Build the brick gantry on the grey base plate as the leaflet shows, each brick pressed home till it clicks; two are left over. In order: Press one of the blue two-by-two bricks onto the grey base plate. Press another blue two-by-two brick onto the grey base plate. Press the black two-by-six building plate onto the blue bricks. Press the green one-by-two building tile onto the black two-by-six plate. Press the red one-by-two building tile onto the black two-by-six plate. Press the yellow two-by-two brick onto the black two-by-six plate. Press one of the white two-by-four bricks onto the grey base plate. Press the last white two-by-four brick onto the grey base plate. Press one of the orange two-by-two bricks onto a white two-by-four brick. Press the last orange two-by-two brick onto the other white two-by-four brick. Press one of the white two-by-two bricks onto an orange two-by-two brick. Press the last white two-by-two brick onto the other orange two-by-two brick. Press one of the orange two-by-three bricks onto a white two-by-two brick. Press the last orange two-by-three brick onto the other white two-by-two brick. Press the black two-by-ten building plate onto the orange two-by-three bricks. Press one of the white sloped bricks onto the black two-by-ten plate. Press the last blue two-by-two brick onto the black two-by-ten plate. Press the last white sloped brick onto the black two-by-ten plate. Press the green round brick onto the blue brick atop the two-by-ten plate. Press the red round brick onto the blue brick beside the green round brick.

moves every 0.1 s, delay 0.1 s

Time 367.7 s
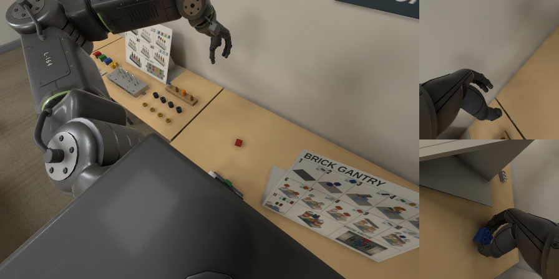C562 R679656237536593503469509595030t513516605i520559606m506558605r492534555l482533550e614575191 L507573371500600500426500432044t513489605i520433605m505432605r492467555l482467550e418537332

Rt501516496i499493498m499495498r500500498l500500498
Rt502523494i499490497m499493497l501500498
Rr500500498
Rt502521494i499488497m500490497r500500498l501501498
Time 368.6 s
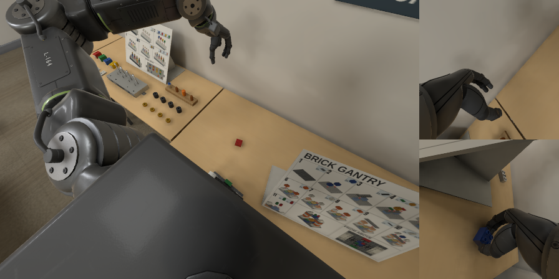C562 R679654237536593503469509595027t513519604i520558605m506558605r492534550l482534545e614574189 L507573371500600500426500432044t513489605i520433605m505432605r492467555l482467550e418537332

R501455502500501500500
R505445507500504500500r500500498l500500498
R511438515500508500500
R515436522500511500500
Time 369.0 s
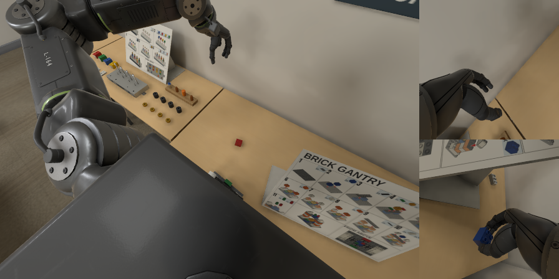C562 R681636240536593501474509596027t513519604i520558605m506558605r492534548l482534543e615565183 L507573371500600500426500432044t513489605i520433605m505432605r492467555l482467550e418537333

R516436529500513500500
R512437533500514500500m499490496r500501499l500501500
R504438536501513500500e507477510
R495439537501511500500
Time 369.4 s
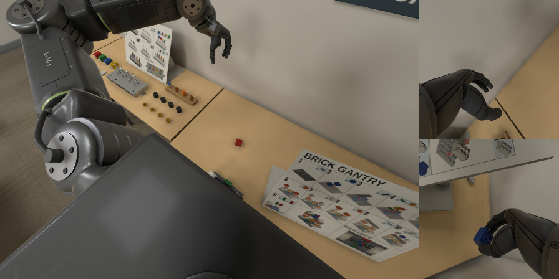C562 R685616250536593495488509599026t513519604i520558605m505558605r492535547l482534543e617558185 L507573371499600500426500432044t513489605i520433605m505432605r492467555l482467550e418537332

R484440537501508500500
R473444536r499501499
R463449535500501500500
R455457534500498500500
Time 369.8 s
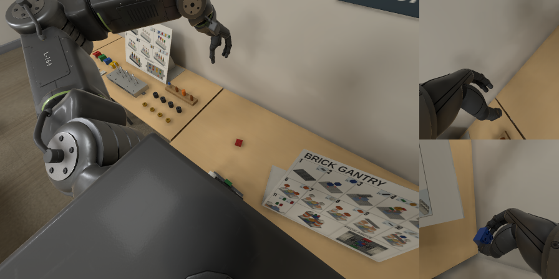C562 R678600261536593494494509599026t513519604i520558605m505558605r491536547l482535543e617551185 L507572371500600500426500432044t513489605i520433605m505432605r492467555l482467550e418537332

R448465534500496500500
R442475533500493500500
R438485532500491501500
R435493530500488501500
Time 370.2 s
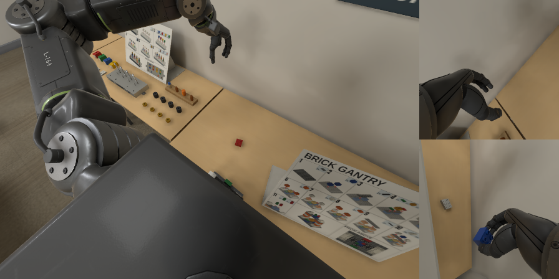C562 R661590272537593496488510599026t513519604i520558605m505558605r491536547l482535543e617549184 L507572371500600500426500432044t513489605i520433605m505432605r492467555l482467550e418537332

R434501529500487501500e503498506
R433506528500484501500e502499508
R432509527501483501500e503500512
R432511526500481501500
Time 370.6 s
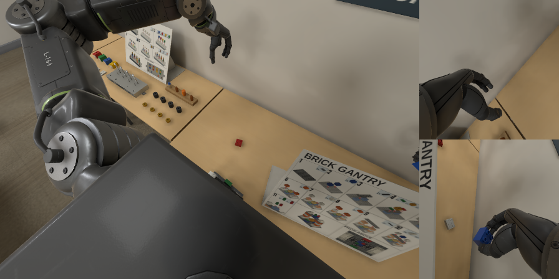C562 R637592283537593502470510595026t513519604i520558605m505558605r491536547l482535543e618548186 L507573371500600500426500432044t513489605i520433605m505432605r492467555l482467550e418537332

R432511526500479501500
R433509526500476501500
R433507527500474501500
R433504527500472501500
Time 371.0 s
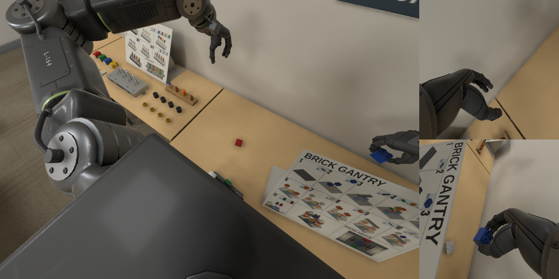C562 R618594291536593510449510586026t513519604i520558605m505558605r491536547l482535543e619550193 L507572371500600500426500432044t513489605i520433605m505432605r492467555l482467550e418537332

R433503528500471501500e503503539
R433502527500469501500e502501541
R433503527500468501500
R434504526500467501500
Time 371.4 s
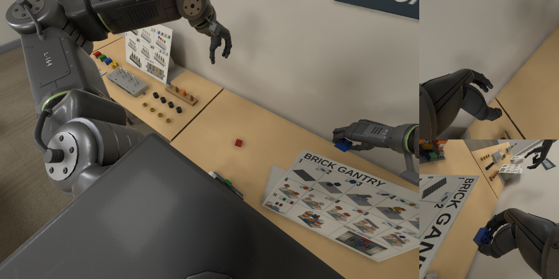C562 R596595300530593521424510564026t513519604i520558605m505558605r491536547l482535543e620551206 L507573371500600500426500432044t513489605i520433605m505432605r492467555l482467550e418537332

R434506525500466501500
R434508524500465501500t501521494
R434510524500464501500e487510556
R434513523500463501500e482513558
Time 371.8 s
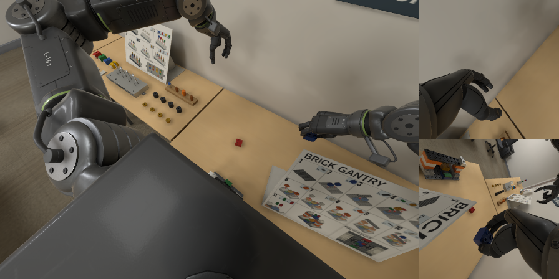C562 R572598310518593531404510525026t512519604i520558605m505558605r491536547l482535543e618553223 L507573371500600500426500432044t513489605i520433605m505432605r492467555l482467550e418537332

R434515522501463501500e478512558
R437515520501465501500e474514556
R442514518501467501500
R451512515501472500500
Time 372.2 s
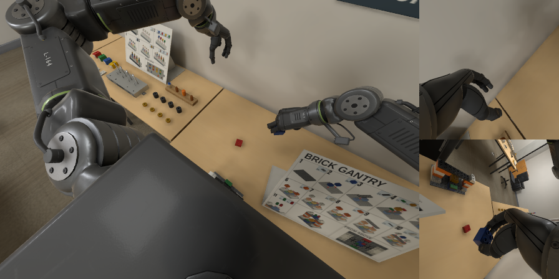C562 R551603317503593535401509486026t512519604i520558605m505558605r491536547l482535543e610557241 L507573371500600500426500432044t513489605i520433605m505432605r492467555l482467550e418537332

R462509511501478500500
R475506507501486500500
R487503503
R495501500500497500500
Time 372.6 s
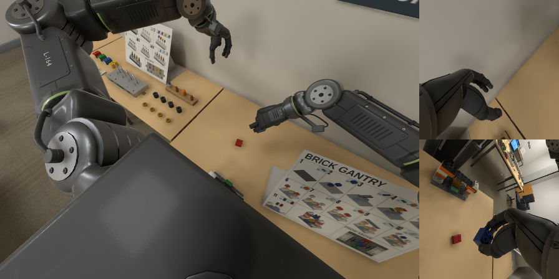C562 R543605320498593536405509470026t512519604i520558605m505558605r491536547l482535543e604560250 L507573371500600500426500432044t513489605i520433605m505432605r492467555l482467550e418537332

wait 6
R501499498
hold
hold
hold
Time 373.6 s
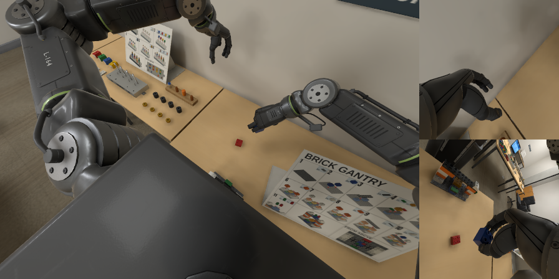C562 R543605320498593536405509469026t512519604i520558605m505558605r491536547l482535543e603560251 L507573371500600500426500432044t513489605i520433605m505432605r492467555l482467550e418537332

B499500500
B493500500
B481500500
B466501501
B454501502
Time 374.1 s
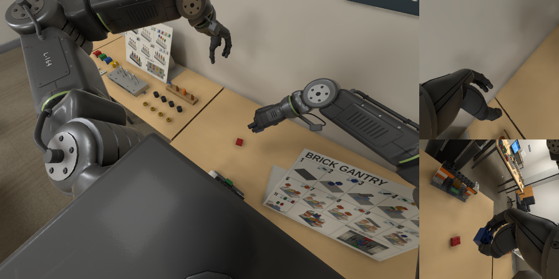C562 R542606319497594535405509469026t512519604i520558605m505558605r491536547l482535543e600560247 L506573370499600500426499432044t513489605i520433605m505432605r492467555l482467550e415537328

B445501502
B439501501
B436502501
R502501500 B437502502
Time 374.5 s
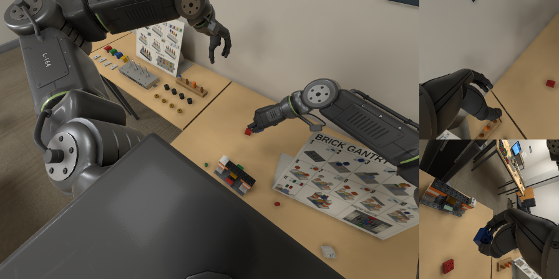C562 R543605320498593536405509469026t512519604i520558605m505558605r491536547l482535543e604560251 L507572371500600500426500432044t513489605i520433605m505432605r492467555l482467550e418537332

B442501502
B450501501
B461501501
B474500501
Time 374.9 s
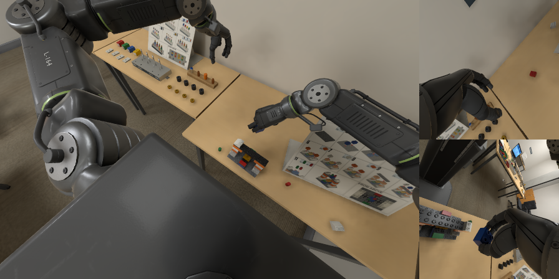C561 R544605321498593536405510470026t512519604i520558605m505558605r491536547l482535543e604561252 L508572372500600501426500432044t513489605i520433605m505432605r492467555l482467550e420537334

B488500500
hold
hold
hold
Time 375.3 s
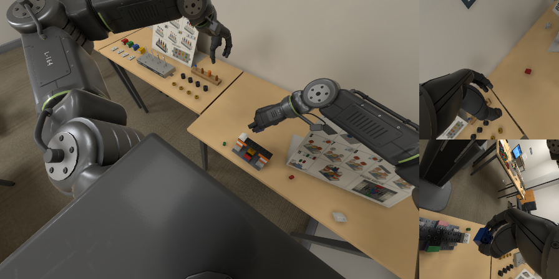C562 R543606320498593536405509469026t512519604i520558605m505558605r491536547l482535543e603561250 L507573371500600500426500432044t513489605i520433605m505432605r492467555l482467550e419537332

hold
hold
hold
hold
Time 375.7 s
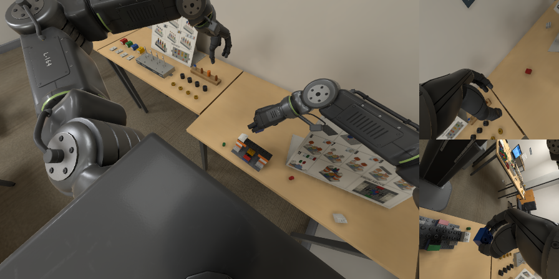C562 R543605320498593536405509469026t512519604i520558605m505558605r491536547l482535543e604560251 L507572371500600500426500432044t513489605i520433605m505432605r492467555l482467550e418537332

hold
R501489499500498500500
R502481496500496500500
R510486490500489500500e503493498
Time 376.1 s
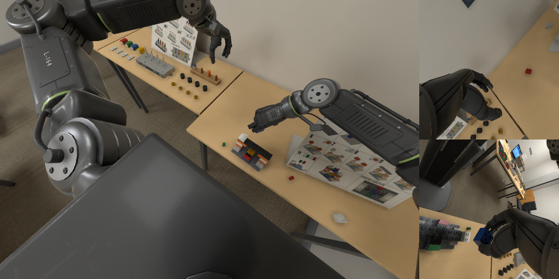C562 R543603320497593536406509468026t512519604i520558605m505558605r491536547l482535543e603559250 L507573371500600500426500432044t513489605i520433605m505432605r492467555l482467550e418537332

R518503485500482501500e505493495
R521527485500477501500e502498498
R518545488500474501500e496502505
R512555492499474501500e489503513
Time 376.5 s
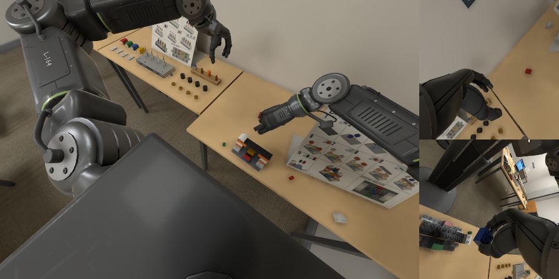C562 R548609316488593534415508448026t512519604i520558605m505558605r491536547l482535543e604558250 L507573371500600500426500432044t513489605i520433605m505432605r492467555l482467550e418537332

R507556495499475500500e483508519
R504548497500480500500e483506519
R502538497500485500500e485507515
R501526497e489504512
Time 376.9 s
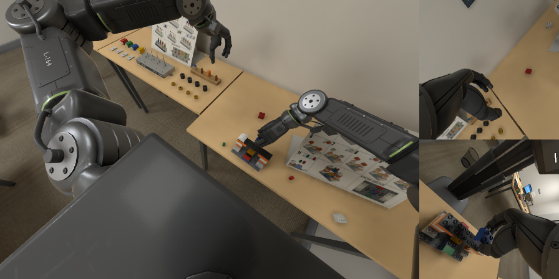C562 R550625315480593529431507428026t512519604i520558605m505558605r491536547l482535543e600560255 L507573371500600500426500432044t513489605i520433605m505432605r492467555l482467550e418537332

R501517498e493506506
R501510498e496504504
R500506499e497504502
hold
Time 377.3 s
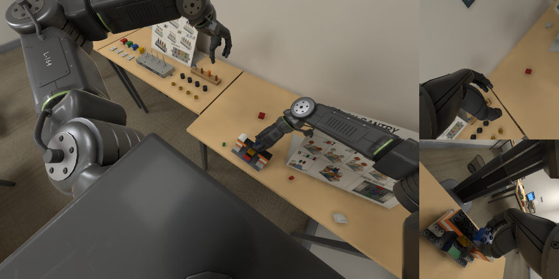C562 R550630314479593528433507426026t512519604i520558605m505558605r491536547l482535543e598561256 L507572371500600500426500432044t513489605i520433605m505432605r492467555l482467550e418537332

hold
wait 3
R500499498500499500500
hold
hold
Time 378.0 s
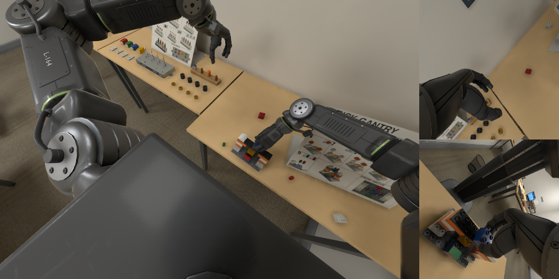C562 R550630314479594528434507426026t512519604i520558605m505558605r491536547l482535543e598562257 L507573371500600500426500432044t513489605i520433605m505432605r492467555l482467550e418537332

hold
R498502499500501501500
R496504500499501501500
R495505500
R496504500
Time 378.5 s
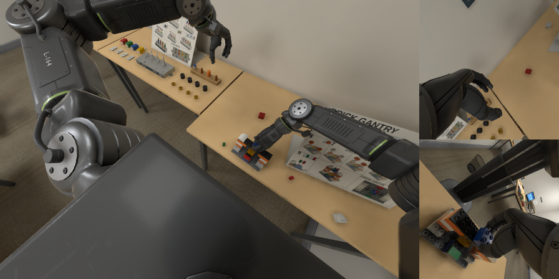C562 R549632315478594527433506426026t512519604i520558605m505558605r491536547l482535543e597563257 L507573371500600500426500432044t513489605i520433605m505432605r492467555l482467550e418537332

R499503500
hold
R500501497
R499500496
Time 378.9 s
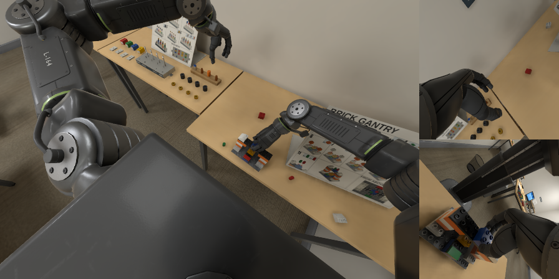C562 R549633315478594527433506426026t512519604i520558605m505558605r491536547l482535543e596564257 L507573371500600500426500432044t513489605i520433605m505432605r492467555l482467550e418537332

R498500497
R497500499
R499501501
R500501501
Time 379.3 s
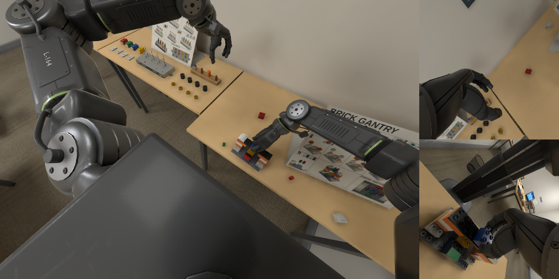C562 R548633315478594527433506426026t512519604i520558605m505558605r491536547l482535543e596564258 L507573371500600500426500432044t513489605i520433605m505432605r492467555l482467550e418537332

R501501500
R501502498
R501504498
R501507498
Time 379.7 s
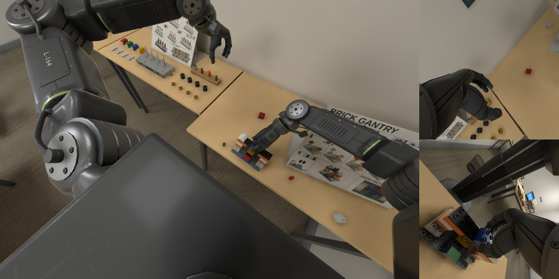C562 R548633315478594528433506426026t512519604i520558605m505558605r491536547l482535543e596564258 L507573371500600500426500432044t513489605i520433605m505432605r492467555l482467550e419537332

R501509498
R501510498
hold
R501507499500500500500
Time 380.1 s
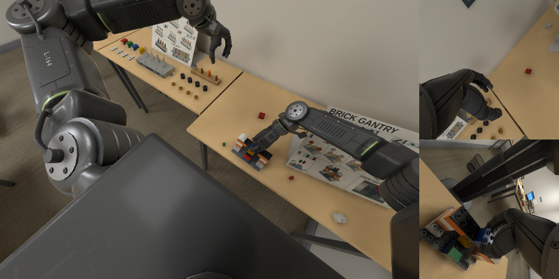C562 R548635315478593528433506426026t510518604i519557605m505557604r491536547l482535543e596565258 L507573371500600500426500432044t513489605i520433605m505432605r492467555l482467550e419537332

hold
Rt505522494i499490497
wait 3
R501503499t503511498i500495499m500495499
R501500499t499500500i500500501m500499500
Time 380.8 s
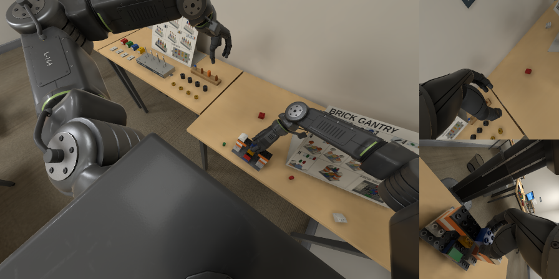C562 R548635315477593528433506426027t511518604i519557605m505557604r491536547l482535543e596566258 L507573371500600500426500432044t513489605i520433605m505432605r492467555l482467550e419537332

Rt500499500i500501500m500501500
Rt500499500i500502500m500502500
R500498499t500498500m500502500
R500494498t500498500i500503500m500502500
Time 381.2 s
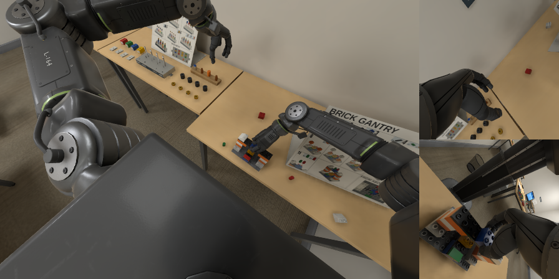C562 R548635315478594527433506426031t510516604i519559605m505560604r491536547l482535543e596565257 L507573371500600500426500432044t513489605i520433605m505432605r492467555l482467550e418537332

R503486496500501500500t501492500i500509500m500509500r500500502l500500501
R508480492499503500500t502490500i500512500m500512501r500499503l500499504e511486492
R520479481498507499500t502492500i500510500r500498506e522483480 L500499498
R533483469496511497500l500499502e530481469
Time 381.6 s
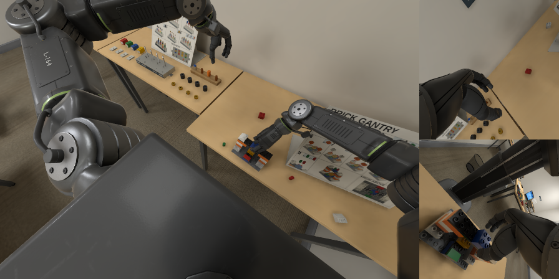C562 R551630313479594527431506428051t512507604i519570605m505570605r491535550l481534546e600562255 L507573371500600500426500432044t513489605i520433605m505432605r492467555l482467550e418537332

R543488460495514497500t501499500r500500503l500500501e535484457
R548491455495515497500m501501500r500500503l501500501e534484453
R550495453494516497500r500500502
R551498453494516497500l501500501
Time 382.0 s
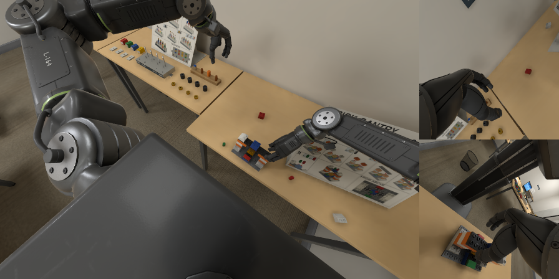C562 R565626300487596526420505440054t512506604i519572605m505572605r491534554l482534548e611556240 L507573371500600500426500432044t513489605i520433605m505432605r492467555l482467550e418537332

R551500453493517498500r500500501l500500501
R551502453493517498500l500500501e518494449
R551503453493516498500l500500501e514494451
R551505454493516498500l500500501e511493451
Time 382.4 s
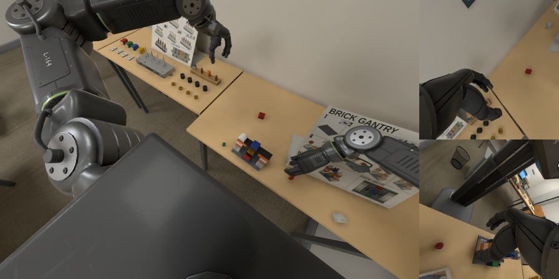C562 R582627285494598521410503456054t513506604i519572605m506572605r491534555l482533549e618555222 L507573371500600500426500432044t513489605i520433605m505432605r492467555l482467550e418537332

R551507454493516498500e508496453
R550508454493516499500e505500455
R550510455493516499500e503499461
R550513455493516499500
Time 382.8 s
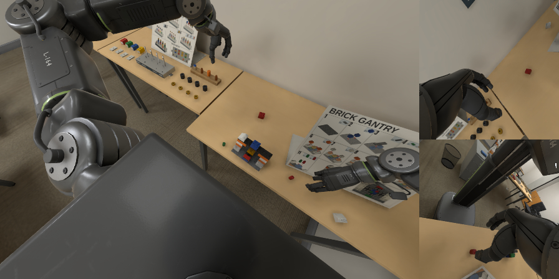C562 R599629270498599514404502473054t513506604i519572605m506572605r491534555l482533549e620553207 L507572371500600500426500432044t513489605i520433605m505432605r492467555l482467550e418537332

R550516456493516499500
R549519456493516499500
R547525458493516500500
R544530461493516500500e498512491
